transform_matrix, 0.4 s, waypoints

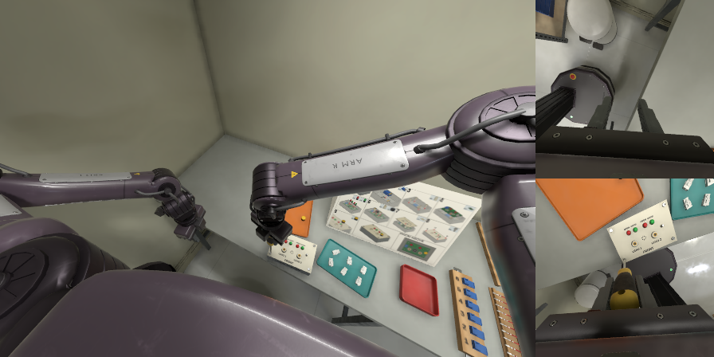R 331 93 208, 1 -1 -100, -36 -93 1, 33. L 292 366 103, 0 0 -100, 99 12 0, 42. Base. Head 20 50. Camera 127 30 755, 60 22 -77, 34 -94 0
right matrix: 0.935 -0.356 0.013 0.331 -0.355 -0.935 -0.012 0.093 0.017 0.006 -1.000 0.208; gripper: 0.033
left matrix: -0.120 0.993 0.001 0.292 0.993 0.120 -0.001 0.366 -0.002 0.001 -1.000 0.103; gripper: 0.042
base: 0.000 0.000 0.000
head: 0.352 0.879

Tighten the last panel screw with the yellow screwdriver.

right matrix: 0.852 0.523 0.011 0.330 0.523 -0.852 0.008 0.094 0.014 -0.001 -1.000 0.208; gripper: 0.000
left matrix: -0.120 0.993 0.001 0.292 0.993 0.120 -0.002 0.366 -0.002 0.000 -1.000 0.103
